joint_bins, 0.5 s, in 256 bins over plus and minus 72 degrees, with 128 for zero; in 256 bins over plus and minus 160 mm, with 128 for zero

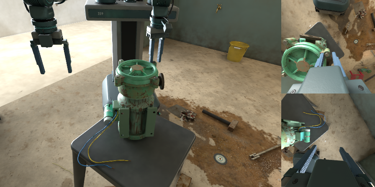R joints 17 133 168 0 -90 -17, 722 -371 801, 0 0 -100, 0 -100 0, 80. L joints -15 114 115 0 -90 -153, 658 12 801, -1 1 -100, -21 98 1, 27. Torso joints 551. Camera 1332 -196 1106, -80 18 -57, 19 98 5

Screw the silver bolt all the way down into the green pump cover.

128 128 128 128 128 128 255 128 128 128 128 128 128 58 131
